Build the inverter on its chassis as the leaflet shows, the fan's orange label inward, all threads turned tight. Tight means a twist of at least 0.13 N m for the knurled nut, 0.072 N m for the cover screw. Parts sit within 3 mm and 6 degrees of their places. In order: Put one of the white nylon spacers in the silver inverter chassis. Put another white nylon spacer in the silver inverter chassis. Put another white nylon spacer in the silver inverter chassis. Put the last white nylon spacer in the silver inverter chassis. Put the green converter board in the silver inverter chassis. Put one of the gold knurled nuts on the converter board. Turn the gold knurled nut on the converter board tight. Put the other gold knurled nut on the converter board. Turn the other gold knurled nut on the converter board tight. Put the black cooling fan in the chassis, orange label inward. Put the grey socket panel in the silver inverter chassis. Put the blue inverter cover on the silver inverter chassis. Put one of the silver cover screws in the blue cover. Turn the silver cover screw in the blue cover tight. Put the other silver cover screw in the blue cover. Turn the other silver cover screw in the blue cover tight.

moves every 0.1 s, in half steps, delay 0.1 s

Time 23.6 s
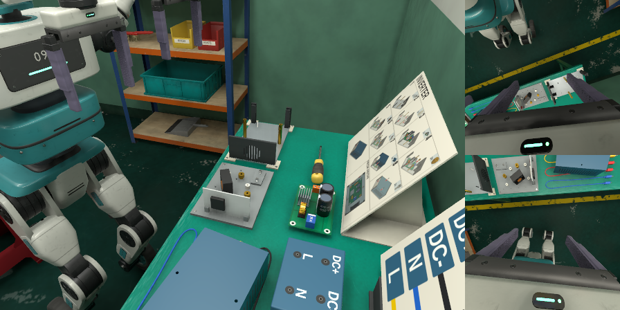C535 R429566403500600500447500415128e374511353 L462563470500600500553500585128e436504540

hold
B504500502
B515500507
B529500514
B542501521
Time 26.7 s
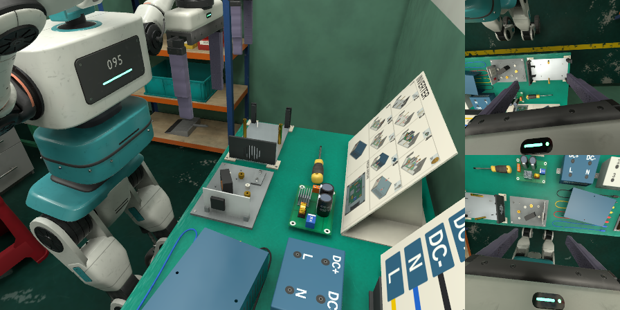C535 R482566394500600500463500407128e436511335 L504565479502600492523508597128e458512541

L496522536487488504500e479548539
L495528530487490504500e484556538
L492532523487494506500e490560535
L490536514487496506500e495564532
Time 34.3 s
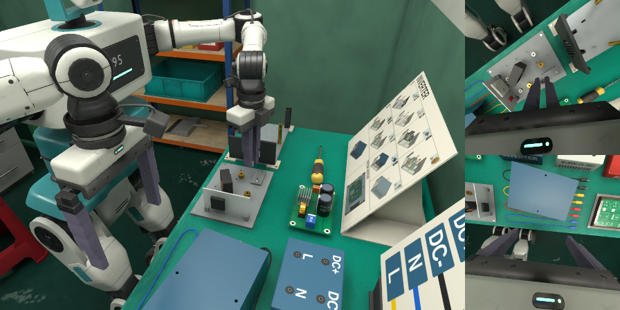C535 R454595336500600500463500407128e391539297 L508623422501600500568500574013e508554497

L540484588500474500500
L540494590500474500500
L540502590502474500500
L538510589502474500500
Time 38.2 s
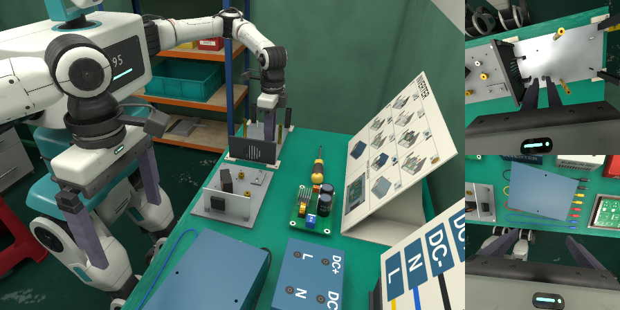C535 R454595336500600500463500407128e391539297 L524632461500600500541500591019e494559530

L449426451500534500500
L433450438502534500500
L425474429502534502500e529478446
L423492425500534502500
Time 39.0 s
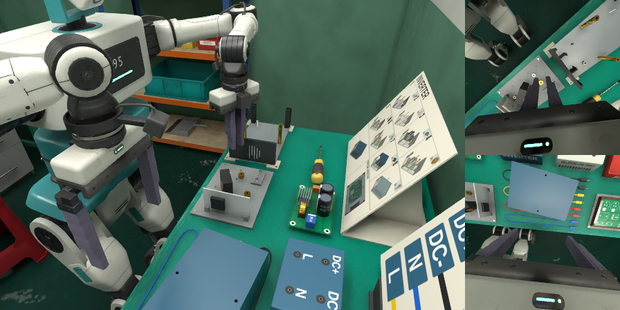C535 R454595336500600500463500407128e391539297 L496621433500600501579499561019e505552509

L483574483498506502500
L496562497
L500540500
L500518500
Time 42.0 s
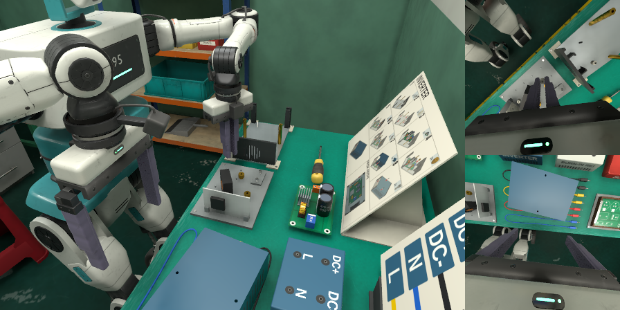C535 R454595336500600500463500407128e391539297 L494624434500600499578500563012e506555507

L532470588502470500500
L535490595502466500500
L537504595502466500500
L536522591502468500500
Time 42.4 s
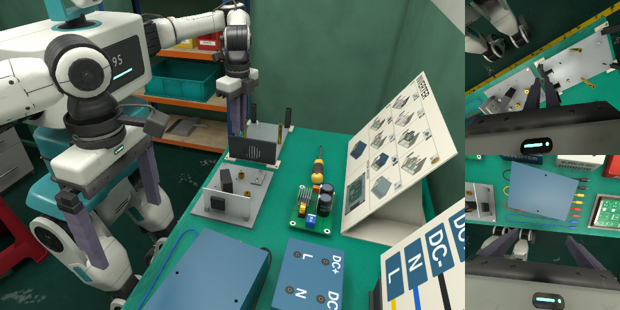C535 R454595336500600500463500407128e391540297 L501618454500600500561500579012e497553526

L531538582500470500500
L520558552500482498500
L509568520502494498500
L502556502e504508499
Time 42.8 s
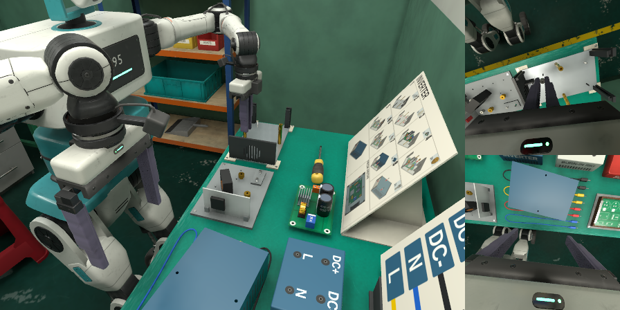C535 R454595336500600500463500407128e391540297 L506628468500600500546500589012e485557541

L500536498
L500516500
hold
hold
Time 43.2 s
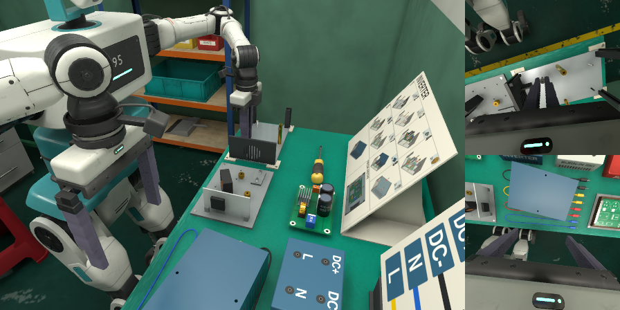C535 R454595336500600500463500407128e391540297 L506635468500600501546499589012e486558540

hold
L500502498
L500506498
L500508498
L500508500
L500510500
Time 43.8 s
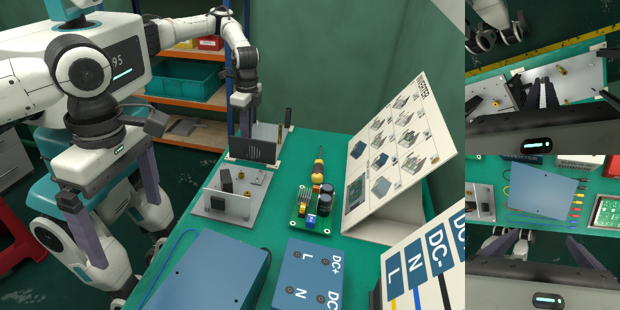C535 R454595336500600500463500407128e391540297 L506636468500600501546500589012e486559540

L500510500
L500508500
L500508500
L500510500
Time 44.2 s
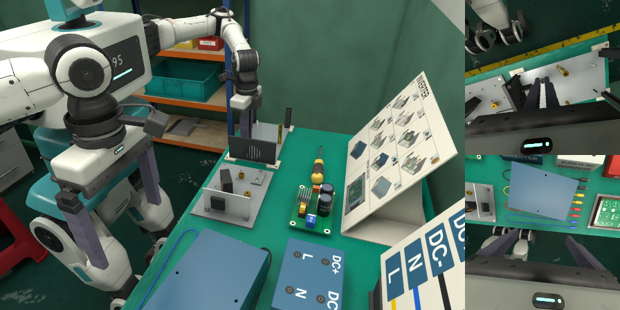C535 R454595336500600500463500407128e391540297 L506638468500600501546499589012e486559540

L500510500
L500510500
L500508500
L500506500500500500510
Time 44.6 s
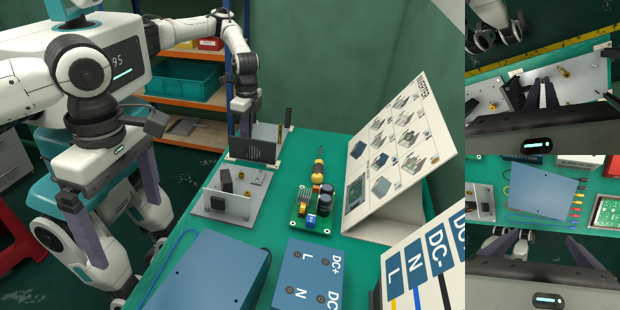C535 R454595336500600500463500407128e391540297 L506640468500600500546500589012e486560539

L500504500500500500507
hold
hold
hold
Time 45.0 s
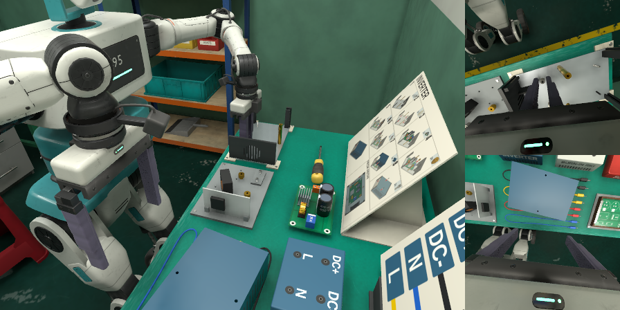C535 R454595336500600500463500407128e391540297 L506641468500600500546500589019e486560539

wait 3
L500488500
L500472500
L498448498
L500428490500502500500
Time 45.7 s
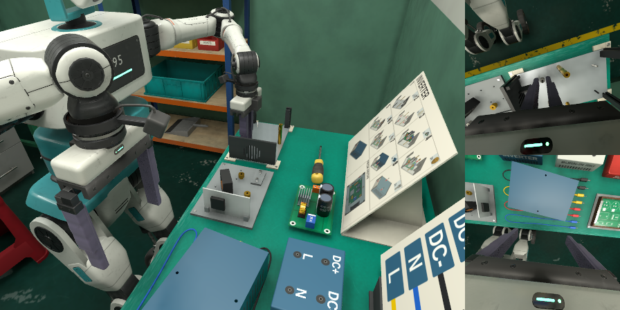C535 R454595336500600500463500407128e391540297 L506638468500600500546499589019e486560540

L499420471500508500500
L496424449500514502500
L494444424500520502500e551474433
L491470407500526500500e558478416
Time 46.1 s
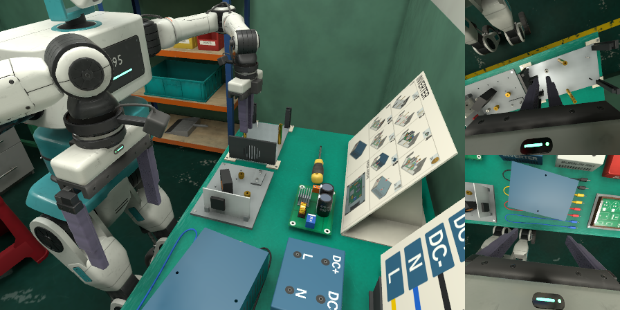C535 R454595336500600500463500407128e391540297 L505622462500600500551500586019e490555535

L490488399500528500500e556486406
L491498397500530500500e548494403
L493500397500530500500e539492397
L493500397498528500500
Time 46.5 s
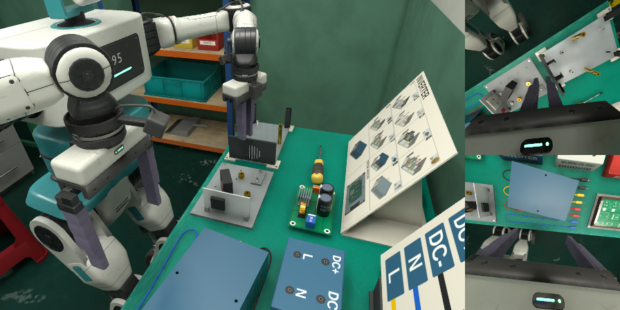C535 R454595336500600500463500407128e391539297 L504618441500600501568500573019e503552515

R500498500 L491500397498528500500
L491500397498530500500
L491502397498530500500
L492508399498528500500
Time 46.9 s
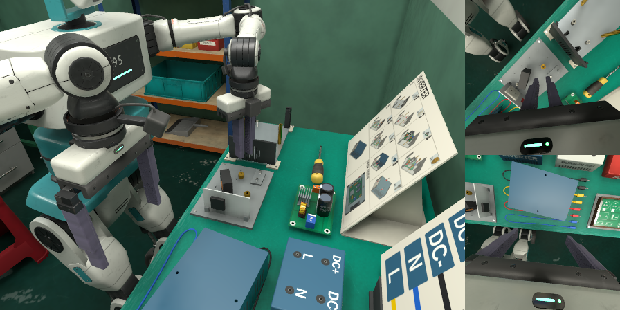C535 R454595336500600500463500407128e391540297 L503617418500600501583500556019e508551492

L493526406498526500500
L495546420498522500500
L498564453498514500500
L500572486
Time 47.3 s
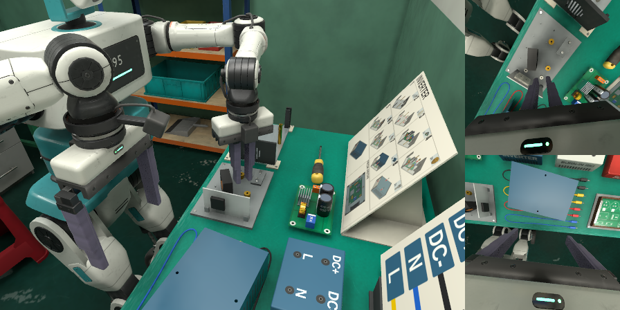C535 R454595336500600500463500407128e391540297 L501623397499600501592500539019e508554472

L502558500
L502536502
L500516500
hold
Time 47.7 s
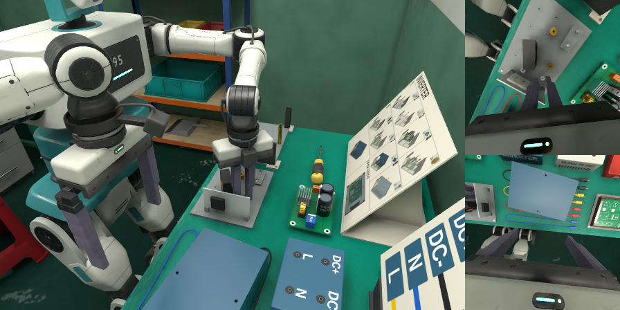C535 R454595336500600500463500407128e391540297 L501635395499600500593500536019e507560470

L500500502
hold
L502502500
L502510500
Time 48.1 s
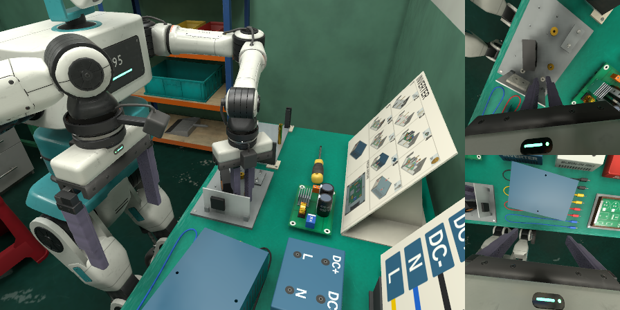C535 R454595336500600500463500407128e391540297 L501635396500600500593500537019e508561470

L500518500
L500522500
L500520500
L500512500
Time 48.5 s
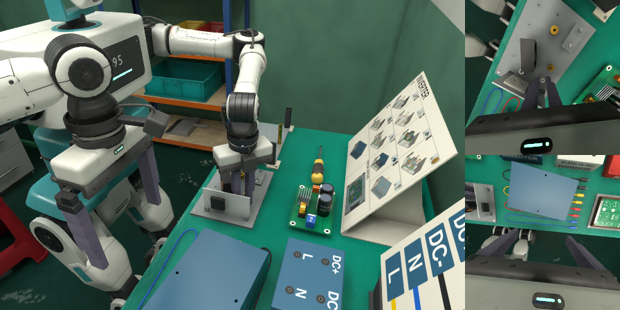C535 R454595336500600500463500407128e391540297 L501639396500600500593500537019e507562470

L500504500
hold
L500500500500500500490
hold
hold
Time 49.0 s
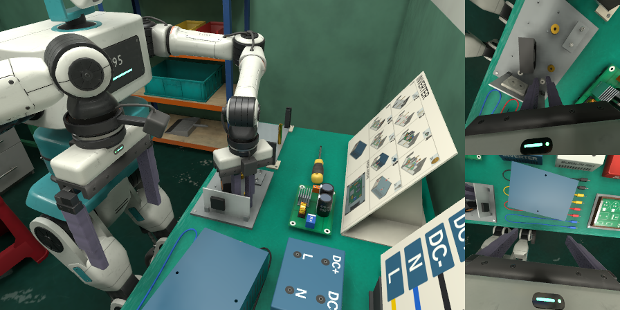C535 R454595336500600500463500407128e391540297 L501640396500600500593500537019e507563470

hold
L500500500500500500496
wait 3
L500486500
L500470502
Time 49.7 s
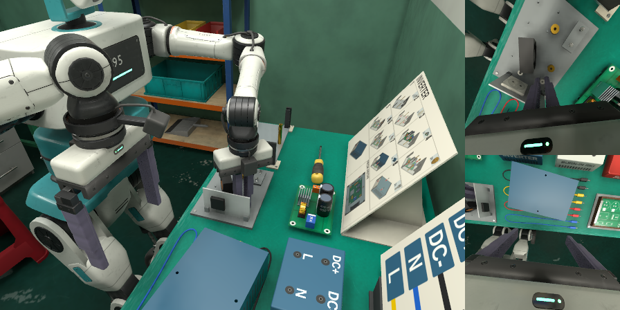C535 R454595336500600500463500407128e391540297 L501640396500600500593500537012e507563470

L502446511500498500500
L504430523500494500500
L508424548500490500500e508452552
L512434573500488500500
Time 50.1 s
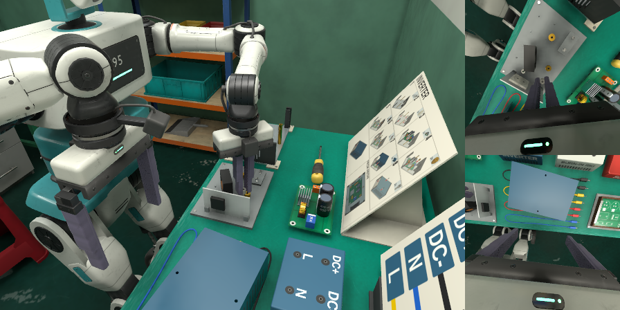C535 R454595336500600500463500407128e391540297 L502627399500600500592500539012e508558473

L516452590500484500500
L518472600502482502500
L517488604502480502500
L519494606502480500500
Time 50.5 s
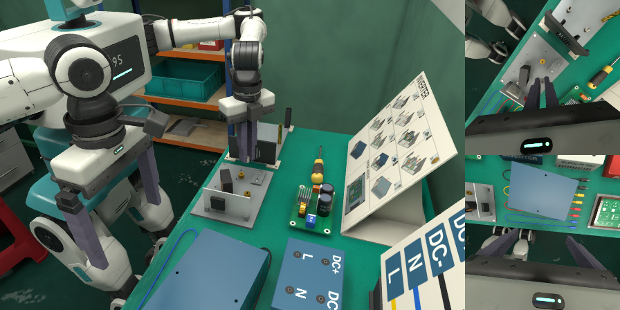C535 R454595336500600500463500407128e391540297 L505618419500600499586501550012e508551492

L519498606502482500500
L519500605502482500500
L517502604502480500500
L517500606502480500500
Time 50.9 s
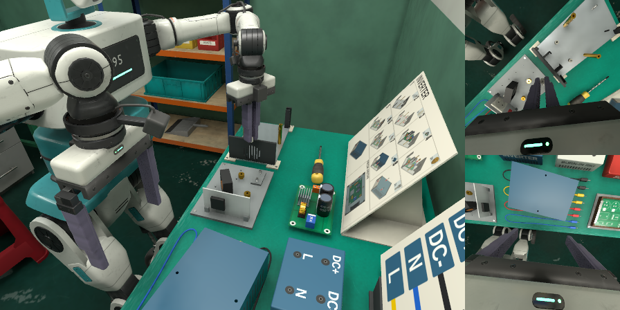C535 R454595336500600500463500407128e391540297 L509618443500600499578500563012e502553516

L519500606502480500500e445500590
L519500606502480500500
L517500604502482500500
L517502606502482500500
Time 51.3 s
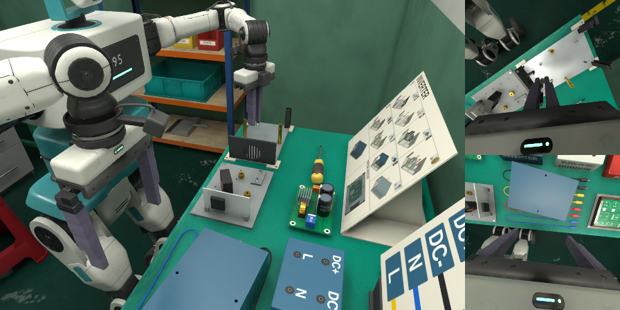C535 R454595336500600500463500407128e391539297 L512618466500600499567500574012e490553536

L519504606502480500500
L519508605500480500500
L520518603500482500500
L517532594502482500500
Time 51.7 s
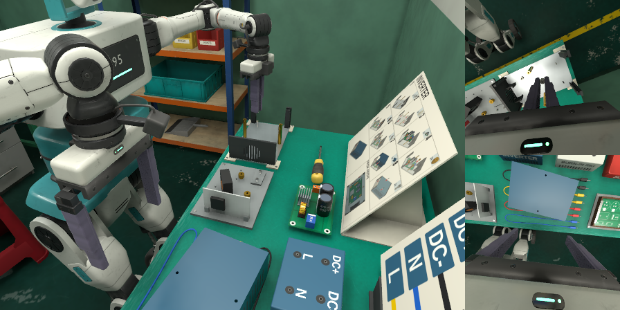C535 R454595336500600500463500407128e391539297 L516619490500600499556501583012e474556550

L510556562502488500500
L505570529
L503558509502498498500
L502538500
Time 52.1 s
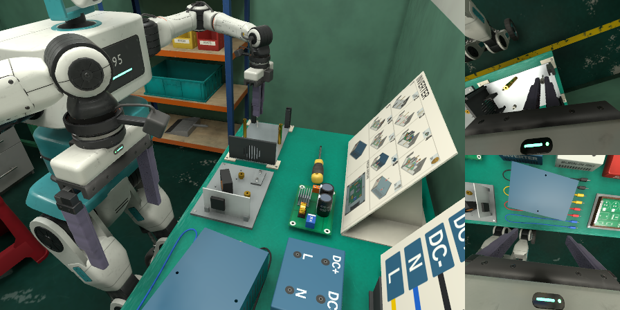C535 R454595336500600500463500407128e391539297 L517631502499600500550500587012e465557555

L500518498
hold
hold
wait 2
L500502500
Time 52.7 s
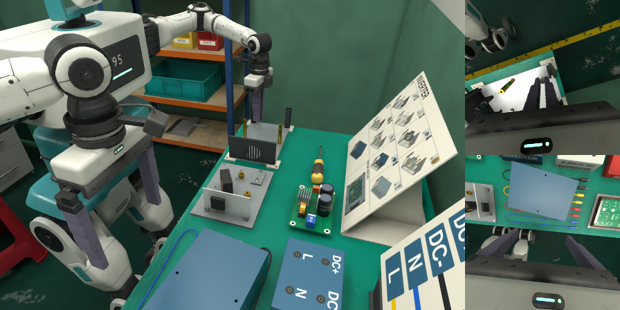C535 R454595336500600500463500407128e391539297 L517635501500600500550500587012e465558554

L500506500
L500508500
L500508500
L500510500
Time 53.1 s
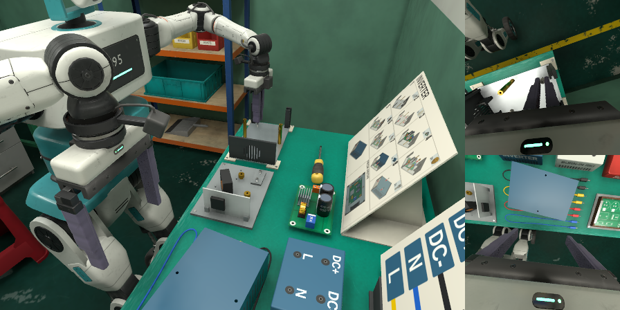C535 R454595336500600500463500407128e391539297 L517636501500600500550500587012e465558554

L500510500
L500510500
L500510500
L500510500
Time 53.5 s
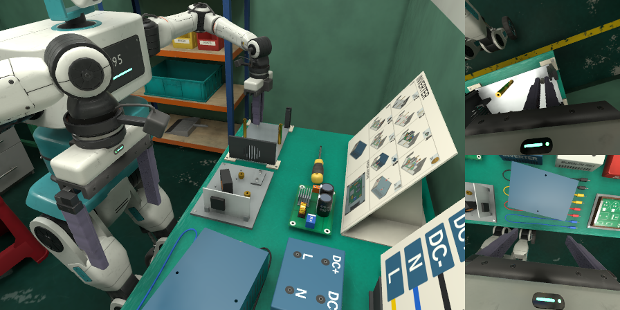C535 R454595336500600500463500407128e391539297 L517638501500600500550500587012e466558554

L500508500
L500508500
L500508500
L500508500500500500510
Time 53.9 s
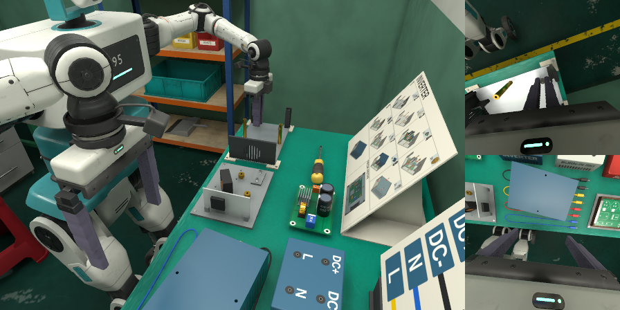C535 R454595336500600500463500407128e391539297 L517640501500600500550500587012e466558554

L500504500500500500507
hold
hold
hold
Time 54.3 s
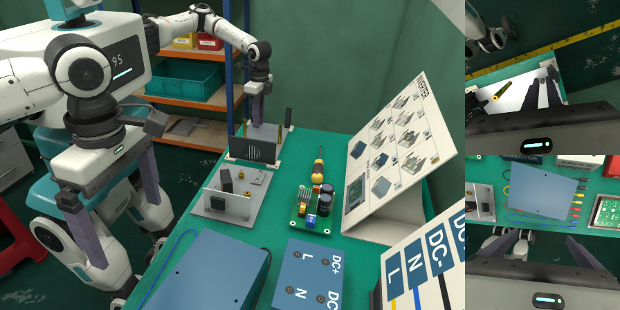C535 R454595336500600500463500407128e391539297 L517641501500600500550500587019e466558554

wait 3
L500486500
L500468500
L497442493500494500500
L496422485500482500500
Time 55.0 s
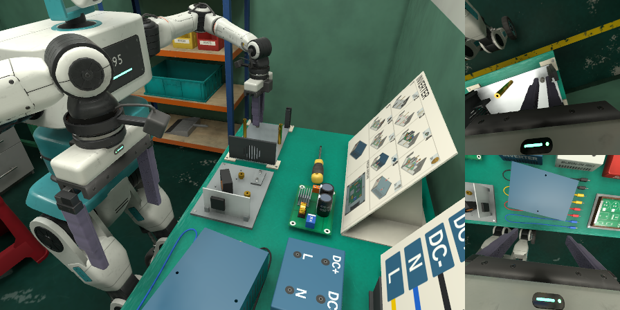C535 R454595336500600500463500407128e391539297 L517638501500600500550500587019e466558554

L491414470500460500500
L485416453500440500500
L481432440500426502500
Re500502500 L478454436500416502500e543486475
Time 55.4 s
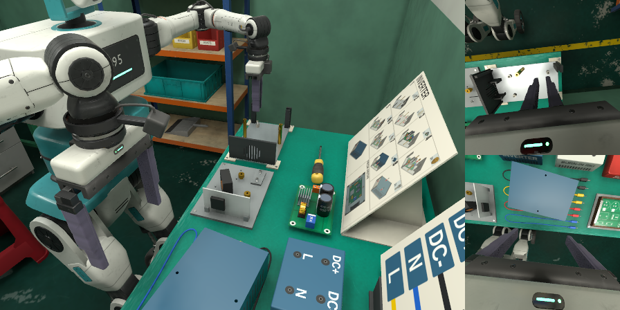C535 R454595336500600500463500407128e391539297 L515620495501600500523500597019e468557553

L478472434500412500500
L480482434500412500500
L478492434498414502500
L478496434498414500500
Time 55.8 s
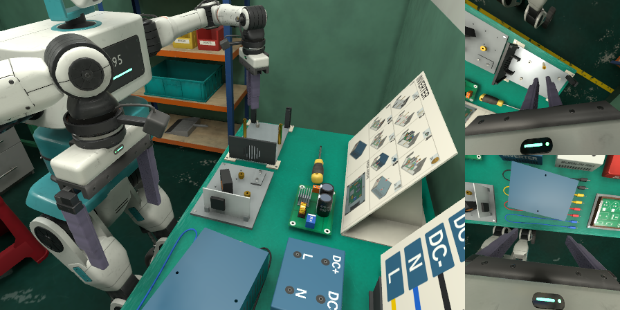C535 R454595336500600500463500407128e391540297 L511612480501600501460500592019e478554547

L479498432498412500500
L479498432500412500500e544482457
L478500434500412502500
L478500434498414500500
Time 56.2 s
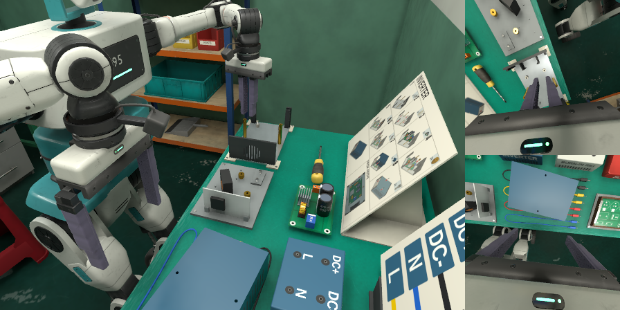C535 R454595336500600500463500407128e391540297 L507611465501600501413500548019e488551537

L480500434498414500500
L480500434498412500500
L478500434498412500500
L478500434500414500500e531482436
